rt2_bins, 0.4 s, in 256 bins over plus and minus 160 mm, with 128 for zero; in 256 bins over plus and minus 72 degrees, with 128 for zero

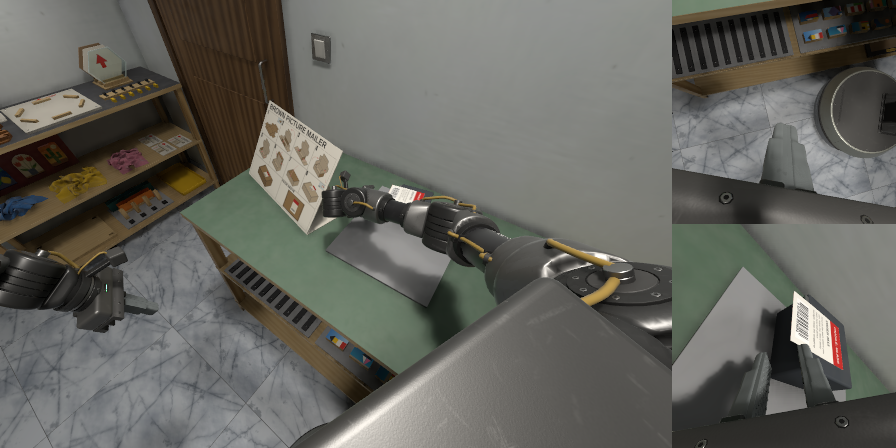R 627 -491 894, 15 -86 -48, -33 -50 80, 28. L 541 170 965, -1 -43 -90, -100 3 -1, 0. Base. Head -30 48. Camera 119 -39 1520, 58 -33 -74, -50 -87 0

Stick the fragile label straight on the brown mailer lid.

0 125 116 127 126 124 116 191 128 128 128 128 128 128 254 128 128 128 128 128
